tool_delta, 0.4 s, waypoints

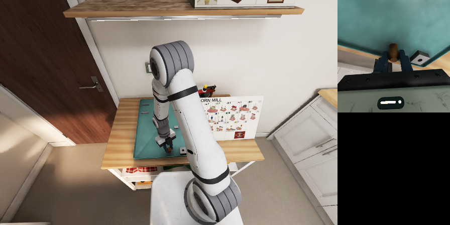R 1 737 331, 19 94 -29, 83 0 56, 27. Base. Head -2 50. Camera 1638, 0 76 65, 100 0 0

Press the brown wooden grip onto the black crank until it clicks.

R501509484499501500474 B500500500
